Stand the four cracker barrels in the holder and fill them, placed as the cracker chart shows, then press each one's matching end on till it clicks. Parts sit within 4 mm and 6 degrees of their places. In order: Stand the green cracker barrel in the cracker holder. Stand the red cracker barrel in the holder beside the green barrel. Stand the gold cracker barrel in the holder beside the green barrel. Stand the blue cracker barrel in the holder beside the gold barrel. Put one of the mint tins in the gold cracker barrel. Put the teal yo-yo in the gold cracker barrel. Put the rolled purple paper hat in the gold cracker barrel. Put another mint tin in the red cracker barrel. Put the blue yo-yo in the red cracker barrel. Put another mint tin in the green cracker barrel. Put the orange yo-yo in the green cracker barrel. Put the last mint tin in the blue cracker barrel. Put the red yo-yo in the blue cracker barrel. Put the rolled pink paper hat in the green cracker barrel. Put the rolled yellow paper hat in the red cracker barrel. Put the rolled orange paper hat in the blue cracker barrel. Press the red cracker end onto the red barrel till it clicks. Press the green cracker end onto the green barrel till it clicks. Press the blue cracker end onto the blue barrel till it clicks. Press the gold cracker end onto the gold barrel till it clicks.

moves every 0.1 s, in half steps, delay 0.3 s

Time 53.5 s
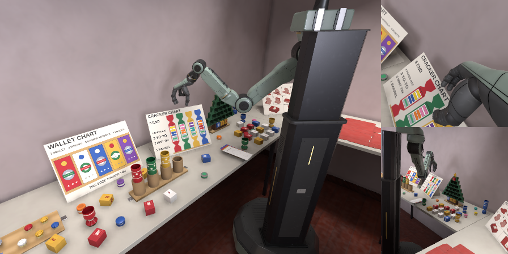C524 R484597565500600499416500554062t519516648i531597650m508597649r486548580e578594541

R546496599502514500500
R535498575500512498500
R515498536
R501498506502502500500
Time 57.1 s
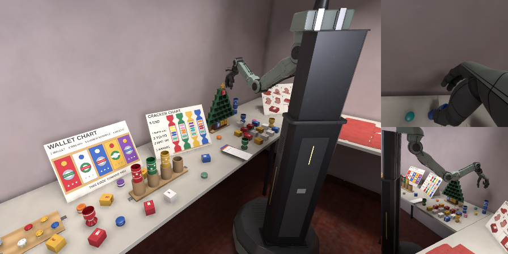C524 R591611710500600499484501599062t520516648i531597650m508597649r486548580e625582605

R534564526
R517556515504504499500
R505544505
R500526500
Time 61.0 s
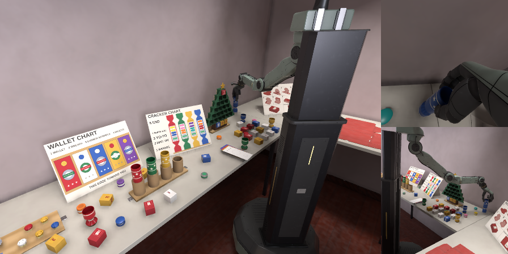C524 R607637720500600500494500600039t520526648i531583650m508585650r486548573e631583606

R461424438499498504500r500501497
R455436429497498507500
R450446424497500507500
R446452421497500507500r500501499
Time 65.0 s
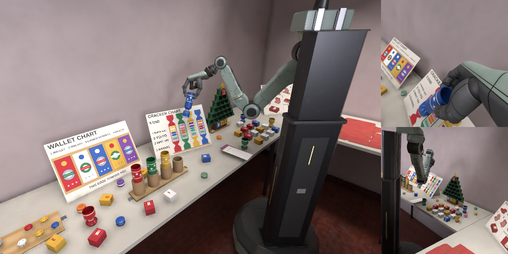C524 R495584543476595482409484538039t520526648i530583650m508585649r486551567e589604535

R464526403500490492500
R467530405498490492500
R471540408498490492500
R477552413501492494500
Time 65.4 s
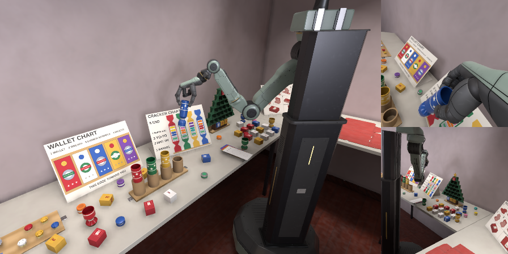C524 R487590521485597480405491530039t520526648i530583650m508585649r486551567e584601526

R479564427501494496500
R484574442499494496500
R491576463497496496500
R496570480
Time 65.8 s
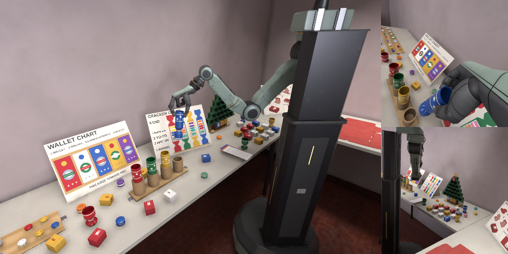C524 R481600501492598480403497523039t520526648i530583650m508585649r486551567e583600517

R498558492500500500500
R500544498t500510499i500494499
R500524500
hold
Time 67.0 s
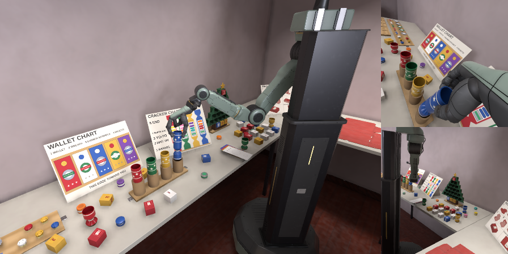C524 R478623494495597477402500520039t520526649i531583650m508585649r486551567e589604517

R502502502504500499500
R500502492508500498500
R496502480516500497500
R495504473522500496500
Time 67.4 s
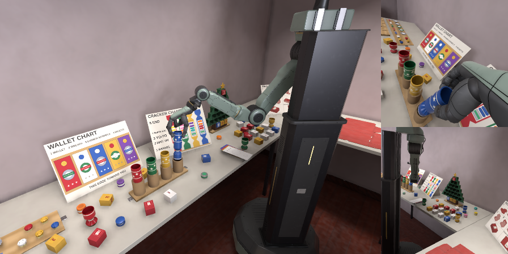C524 R479623496495597478402500520039t520526649i531583650m508585650r486551567e589605517

R493506465522500498500
R495510464522500498500
R498508478
R498502492504500499500
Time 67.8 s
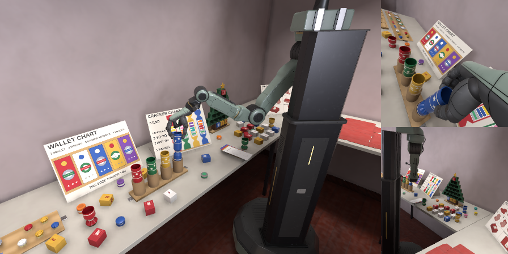C524 R478624492498599490402500520039t519526649i531583650m508585650r486551567e587602512

hold
hold
R501516496502500500500t502511498m500497500
R501534494504500499500
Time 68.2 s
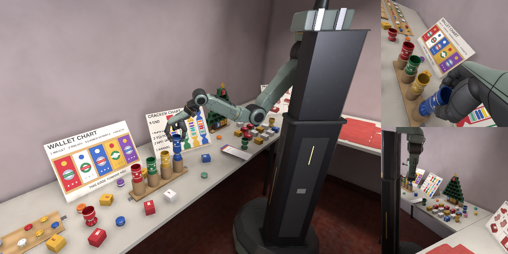C524 R477625488499600498402500520039t519526649i531583650m508585650r486551567e585601509

R501550496504500499500
R500554498
R500550500
R500540500
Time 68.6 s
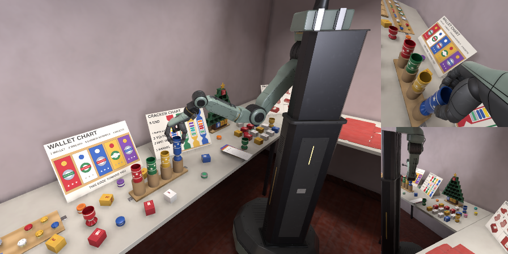C524 R477630487500600499402500520039t520526649i531583650m508586650r486551567e587601508

R500528500
R502518500
R500508502
hold
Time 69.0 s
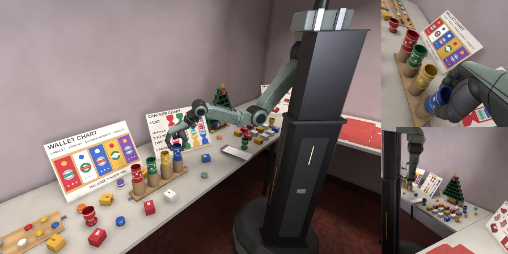C524 R477641487500600500402500520039t520526649i531583650m508586650r486551567e589603509

R500502500
hold
Rt501507499i499495499m500497499
Rt500503500i500498500m500499500
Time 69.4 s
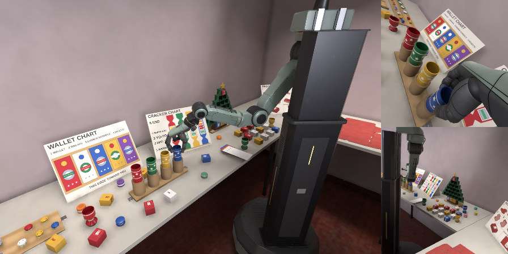C524 R477642487500600500402500520039t520526649i531583650m508586650r486551567e589603509

Rt500499500i500501500m500501500
hold
Ri500501500m500501500
Rt500499500i500501500m500501500
Rt500497500i500503500m500504500
Rt500493500i500508500m500506500r500499504
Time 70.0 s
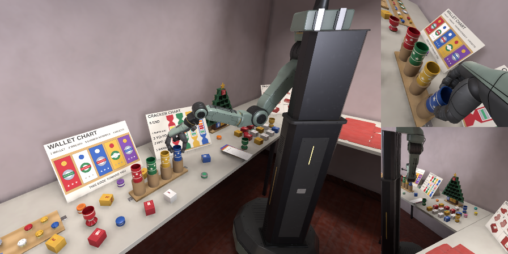C524 R477643487500600500402500520042t520524649i531585650m508587650r486551567e589603509

Rt500491500i500510500m500508500r500497507
Rt500494500i500508500m500506500r500497508
Rr500499507
Rr500500505
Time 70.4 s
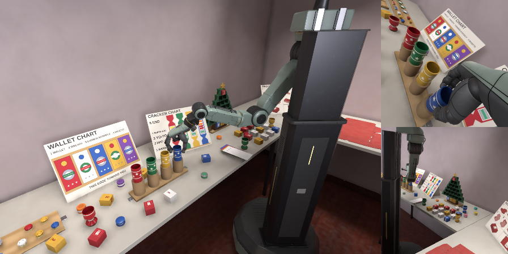C524 R477643487500600500402500520056t520518649i531593650m508593650r486550571e589603509

hold
Ri499500500r500500502
hold
hold
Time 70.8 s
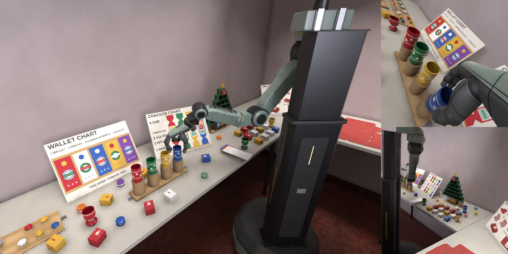C524 R477643487500600500402500520062t520515649i531597650m508597650r486548579e589603509

R500494500
R500474500
R500450502
R501430516498502498500
R503422534497506496500
R504428562495510495500
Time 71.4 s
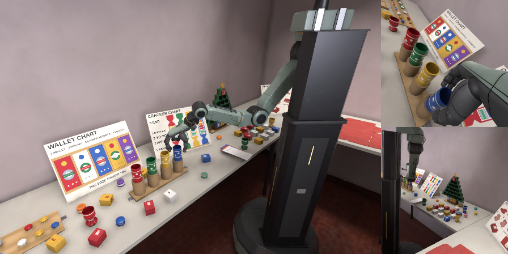C524 R477639487500600500402500520062t520515649i530597650m508597650r486548580e588602508

R507442586493512495500
R510452600493512493500
R510458604494514491500
R509460604494516491500
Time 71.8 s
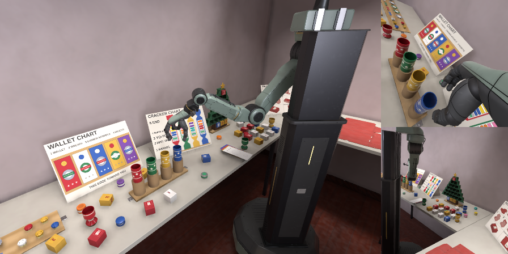C524 R478623497501600496403502525062t520515649i530596650m508597650r486548580e585601513

R509460604493514493500
R509462604493514493500
R509464604494516491500
R509466604494516491500
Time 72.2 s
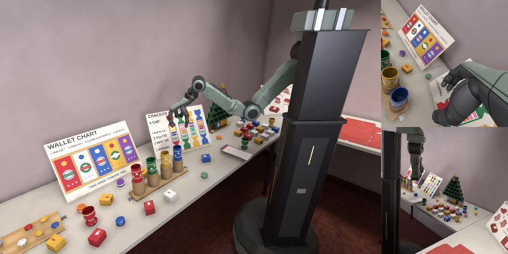C524 R481614519506599490407509535062t520515649i530596650m508597650r486548580e581598524

R511468606494514491500
R511470606494514491500
R511472606492514491500
R511476606492516491500
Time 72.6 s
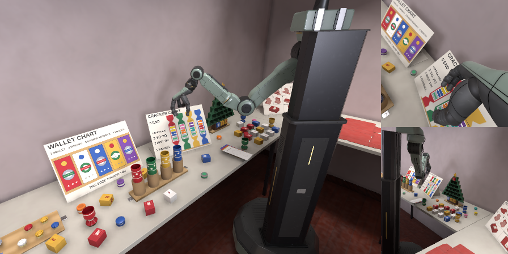C524 R483606542510598484412516545062t520515649i530596650m508597650r486548580e576594535

R509482608494516489500
R512492610494514489500
R514500609494516489500
R516512609493516487500
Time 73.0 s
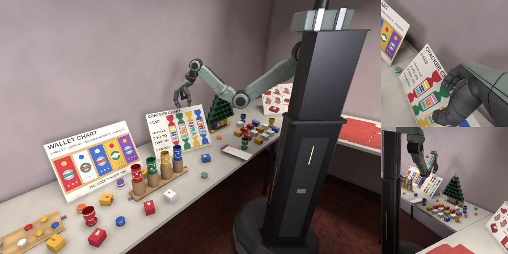C524 R486600565514596476419525553062t520515649i530596650m508597650r486548580e573586549

R517522605493516487500
R520536600493516487500
R525548595493516487500
R530558588496514489500
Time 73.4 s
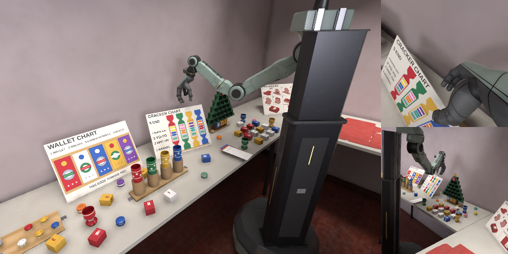C524 R490601589520593468429536560062t520515649i530596650m508597650r486548580e572578563

R534566579498514490500
R539578564500514490500
R541586553502514491500
R541592543505512493500
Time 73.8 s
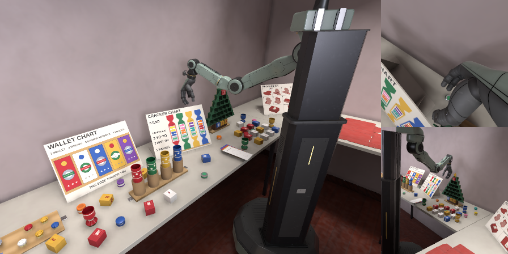C524 R496612609525588460440547565062t520515649i530596650m508597650r486548580e574573573

R540594537507510495500
R533596534510506500500
R526596529513502504500
R515586526518500507500
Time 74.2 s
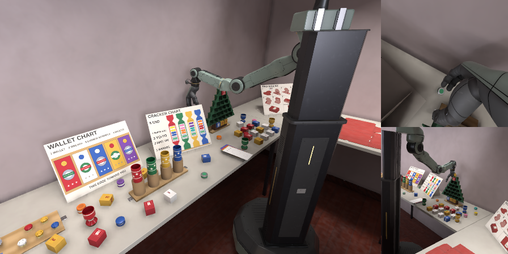C524 R506631621528587458450550571062t520515649i530596650m508597650r486548580e579577576

R504576522522496510500
R494566513525490513500
R487556509528488517500
R485546505528488517500
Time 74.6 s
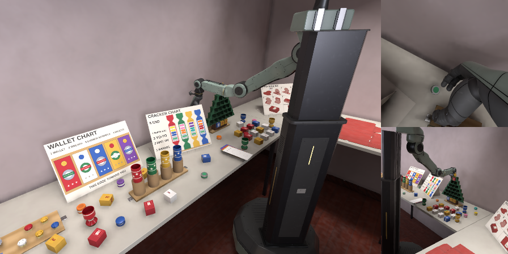C524 R511651628525591467450542576062t520515649i530596650m508597650r486548580e585585574

R486538503525488515500
R490520500516492511500
hold
hold
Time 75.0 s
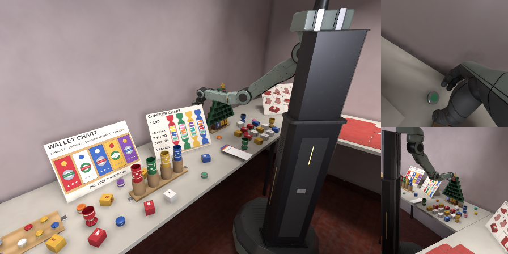C524 R508663631517598486440521577062t520515649i530596650m508597650r486548580e590595567

R500502498
R500504498
R501514496
R503526493
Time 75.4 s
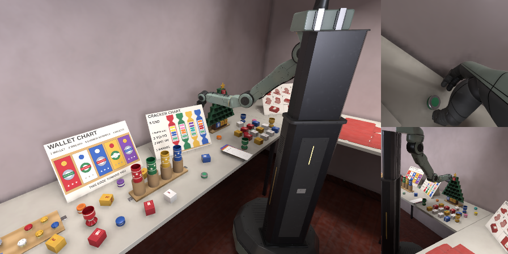C524 R507665631514599492438515577062t520515649i530596650m508597650r486548580e591596566

R503534495500498500500
R502534498
R502528498
R500520498
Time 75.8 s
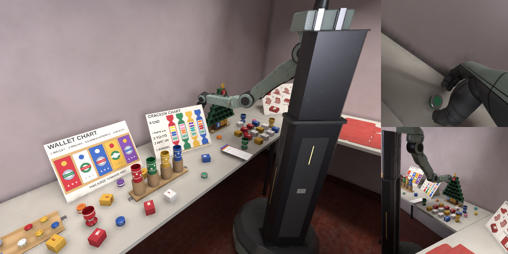C524 R507669630514599492438515577062t520515649i530596650m508597650r486548580e591596566

R500510500
Ri501502500
hold
hold
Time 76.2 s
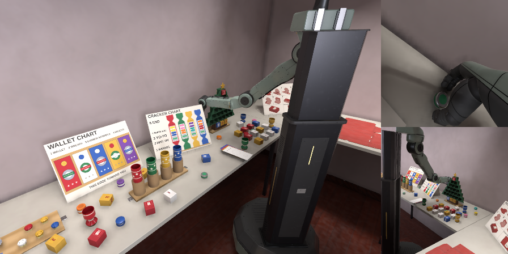C524 R507674630514599492437515576061t520515649i530595650m508597650r486548580e591596566

R502508500t500504500i501497500m500496500
R502510500t500505500i500495500m500494500
R504510497500500498500t500505500m500494499
R504510497t500504500i500495500m500494500
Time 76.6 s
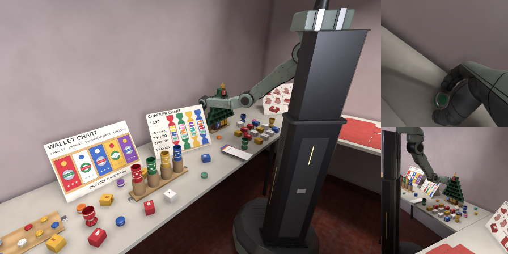C524 R507674630513599492437514577061t520515649i530595650m508597650r486548580e591596566

Rt499504500i500495500m500495500
Rt499504500m500495500
Rt500504500i500495500m500494500
Rt500504500i500495500m500495500
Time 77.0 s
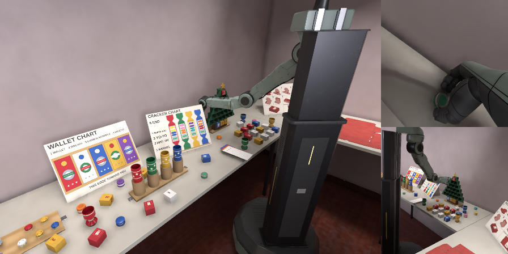C524 R507674631513599493437513577050t520521649i530592650m508588650r486548580e591596566

Rt500505500m500495500
Rt500505500i500495500m500495500
Rt500505500i500495500m500495500
Rt500500499i500495500m500500499
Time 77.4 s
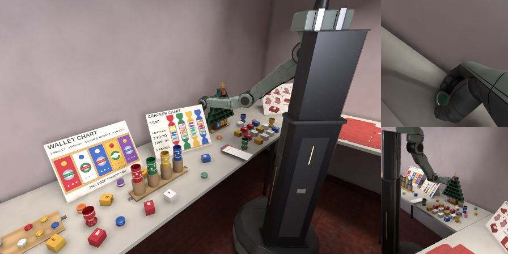C524 R507675630513599493437513577039t519526649i531587650m508582650r486548580e591596566

Ri500495500m500500499
Ri500495500
Ri500495500
Ri500495500
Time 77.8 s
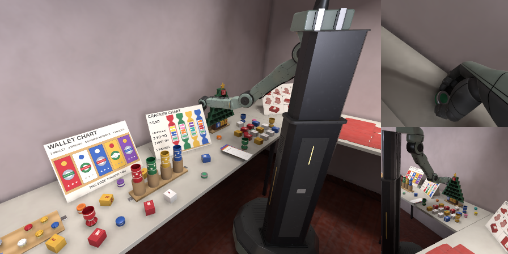C524 R507675630513599493437514577035t520527649i531582650m508580650r486548580e591596566

Rt500503500i500499500
R504502497t501507499i500499499m500497499r500500498
R504486497t501511499i499497499m500496499r500500496
R504466499497500496500i499495499
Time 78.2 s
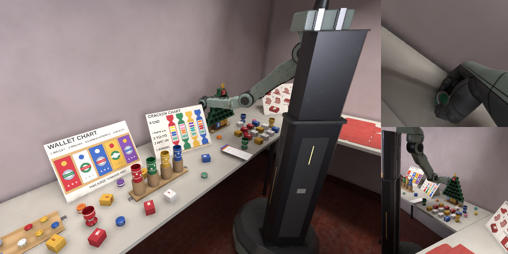C524 R507675630513599493437514577034t519526648i531578650m508580650r486548580e591596566

R505452505490502490500i499494499m500495499r500500496
R508448509484504483500t500509498i499493498m500494498r500500497
R510444508479506478500r500500497
R511440506476506474500t501510498r500501497
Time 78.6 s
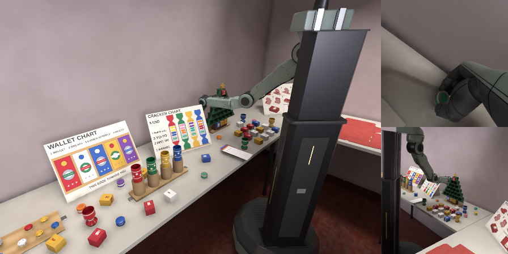C524 R508670630515598491438517577031t520529649i531579650m508580650r486548576e590595567

R512426498475504474500
R509418486477502476500i500495499r500501497
R503424475485498487500
R497432466493496497500r500501497
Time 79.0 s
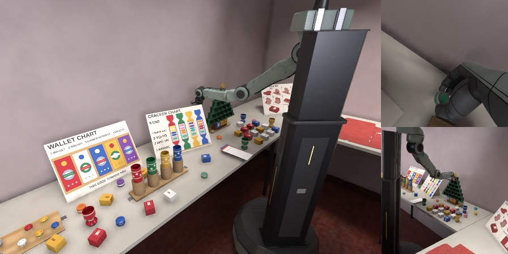C524 R511657631530592475446539574031t519528648i531578650m508579650r486549572e581580576

R497440462498494500500
R487434456501490506500
R477428447504488509500i499495499r500501499
R469422447504488511500
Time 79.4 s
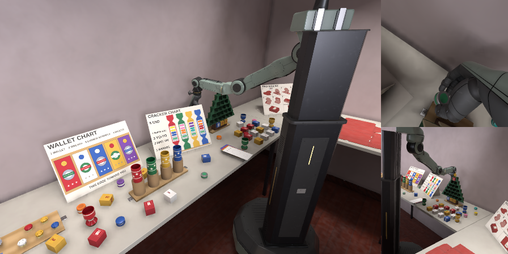C524 R511641624537587467447549570031t519528648i531578650m508579650r486550568e580580574

R459416447502486510500
R449414449502486508500
R441418451499486506500
R444428442497486505500
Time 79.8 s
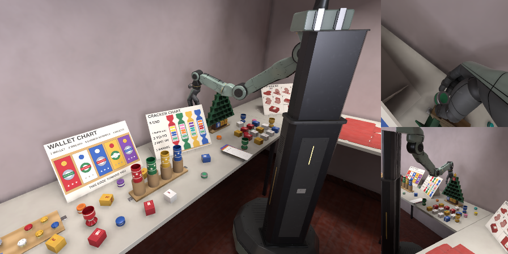C524 R506625614532591474438541567031t519528648i531578650m508579650r486551567e579583568

R447434429497484505500
R455448415499484506500
R463462405502486508500
R469478396504486507500
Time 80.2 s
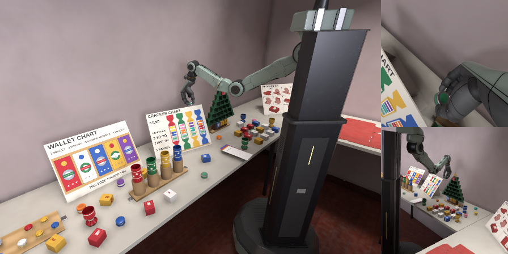C524 R493608602531592477429538559031t519528648i531578650m508579650r486551567e570575564

R473488393504486507500
R475498393501486506500
R477506393501486506500
R479512392501488506500
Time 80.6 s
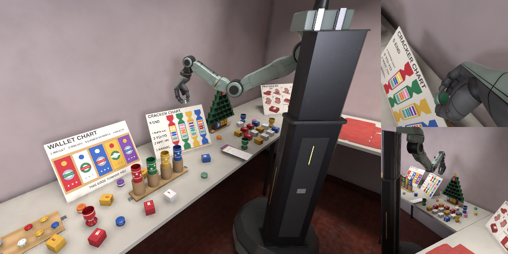C524 R484601581528594483421533551031t519528648i531578650m508579650r486551567e567577552

R479516392501488506500
R479520394503486505500
R479520394503488505500
R481522394501488504500
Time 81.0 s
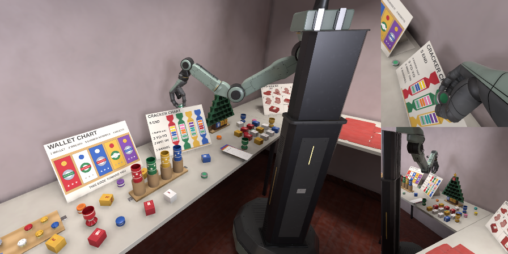C524 R479603557525596487414528543031t519528648i531578650m508579650r486551567e566581540

R481524394501486504500
R481524394503486505500
R481526394503488505500t502511498
R481526394503488505500
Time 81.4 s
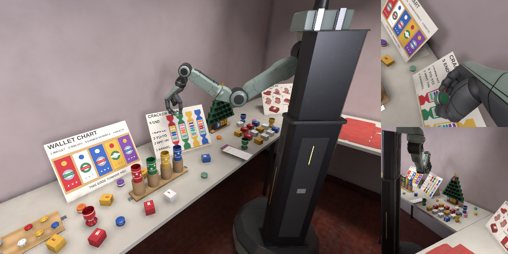C524 R473607534523597492410525535031t519528648i531578650m508579650r486551567e566582528

R481526394503488505500
R481528396503488505500
R481528396503486505500
R481530396503486505500
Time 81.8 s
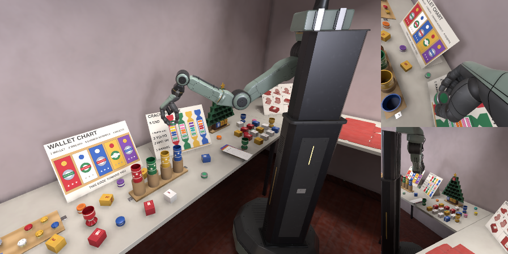C524 R468613510521598497406521527031t520529649i531578650m508579650r486551567e566582515

R482532400503488505500
R484536409501490504500
R485538425501492504500
R490538451501494504500
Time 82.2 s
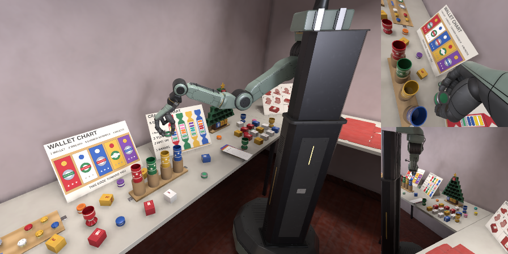C524 R464620487518598502403518517031t520529649i531578650m508579650r486551567e565576504

R495536476
R499528494
hold
R500502500
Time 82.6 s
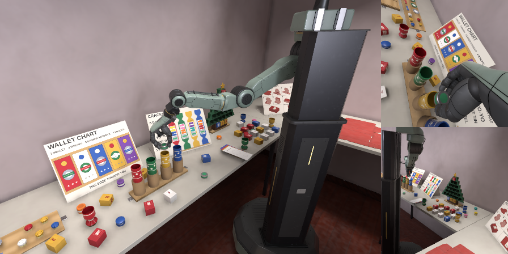C524 R461629473517598504402516512031t520529649i531578650m508579650r486551567e563571498

hold
hold
R502502502500498502500
R504504501
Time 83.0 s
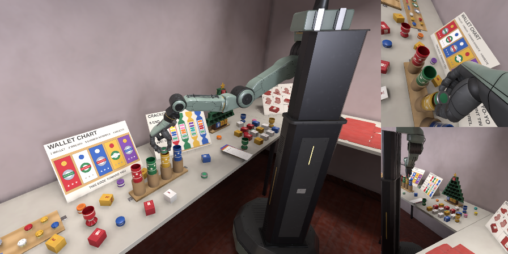C524 R461632473516599504402515512031t520529649i531578650m508579650r486551567e564572498

R504508501
R500506500
R500506500
hold
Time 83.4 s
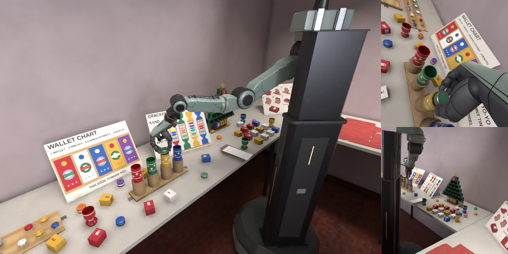C524 R461632473515599504402514511031t520529649i531578650m508579650r486551567e565573498

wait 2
Rt501505499i499497499m500498499
Rt501500500i500499500m500499500
Rt500499500i500501500m500501500
hold
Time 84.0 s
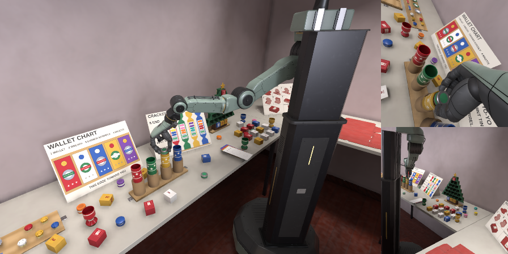C524 R461633473515599504402515511031t520529649i531578650m508579650r486551567e565573498

Rt499500500i500501500m500502500
Rt500499500i500501500
Rt500495500i500505500m500506500r500500501
Rt500492500i500511500m500511500r500498506
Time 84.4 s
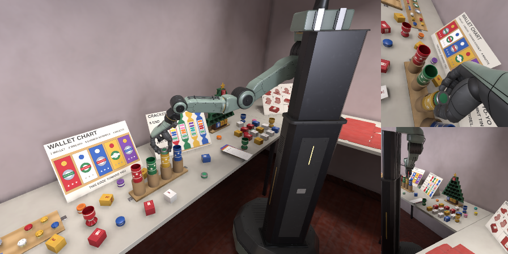C524 R461633473515599504402515511034t520527649i531580650m508580650r486551567e565573498

Rt500495500m500510500r500497508
Rm500505500r500498508
Rt500501500i500501500r500499506
Rm500499500r500500504
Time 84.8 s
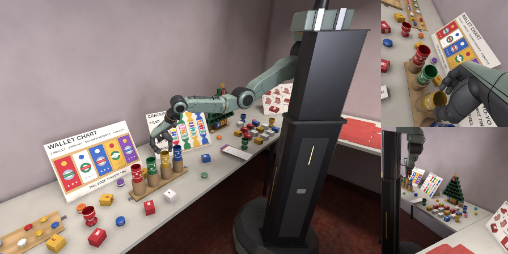C524 R461633473515599504402515511048t520521649i531588650m508589650r486550571e565573498

hold
Rr500500501
R500486502
R500462502
